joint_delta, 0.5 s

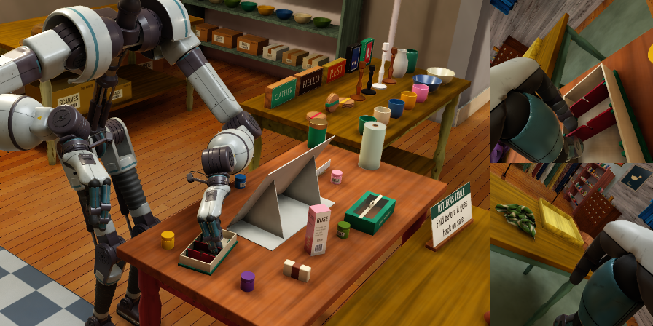R joints -12 77 32 121 34 -62 54, 614 -608 253, 27 -21 -94, 88 -35 33, 30, tips 21 23 153, 22 93 155, 8 54 93. L joints 63 10 -63 93 27 -56 -2, 697 -250 39, 36 -5 -93, -38 90 -19, 1, tips 21 -43 153, 25 -75 154, 9 -55 83. Torso joints 509. Base. Camera 1599 -1420 1039, -52 73 -44, 80 60 6

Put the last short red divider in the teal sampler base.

R500499500500500500499501t500499500i500500500m500500500 L511495512524491457522499t500499500i499501500m500500510 B500500500
